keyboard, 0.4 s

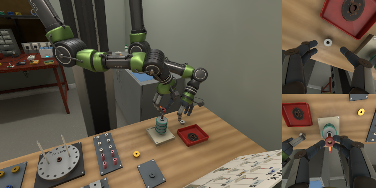R 116 382 522, 0 100 0, -91 0 -41, 19, tips 0 -18 145, 12 18 147, -12 18 147. L 256 501 615, 0 100 0, -71 0 -70, 59, tips 0 38 145, 12 -38 147, -12 -38 147. Base. Camera 561, 1 51 86, 100 -3 0

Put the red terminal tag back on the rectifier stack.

R> f6 q2 x15 L> d1 f4 w1 x15 thumb 0 -10 1 index 0 10 0 middle 0 11 0
